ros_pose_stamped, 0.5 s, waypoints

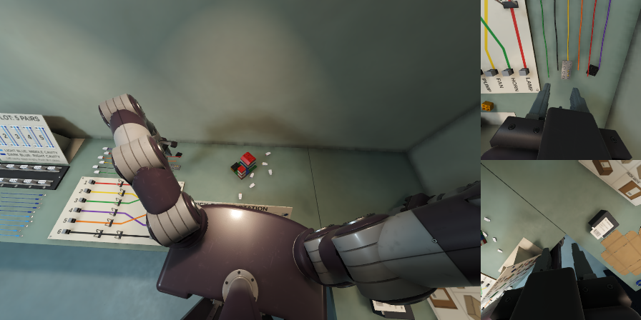R 194 -418 403, 0 -1 -100, -49 -87 1, 42. L 384 496 137, -1 -1 -100, 100 -7 -1, 41. Base. Head 12 60. Camera 7 15 928, 49 10 -87, 21 -98 0
right_pose: {position: {x: 0.1943, y: -0.4179, z: 0.4031}, orientation: {x: 0.967, y: -0.256, z: -0.001, w: 0.004}}
right_gripper: {position: 0.0424}
left_pose: {position: {x: 0.3837, y: 0.4960, z: 0.1374}, orientation: {x: -0.730, y: -0.683, z: 0.008, w: 0.001}}
left_gripper: {position: 0.0413}
base: {forward: 0.0000, left: 0.0000, turn_left: 0.000}
head: {pan: 0.208, tilt: 1.047}

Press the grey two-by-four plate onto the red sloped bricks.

right_pose: {position: {x: 0.1945, y: -0.4179, z: 0.4030}, orientation: {x: 0.967, y: -0.256, z: -0.001, w: 0.004}}
left_pose: {position: {x: 0.4019, y: 0.5024, z: 0.0550}, orientation: {x: -0.696, y: -0.718, z: 0.002, w: 0.001}}
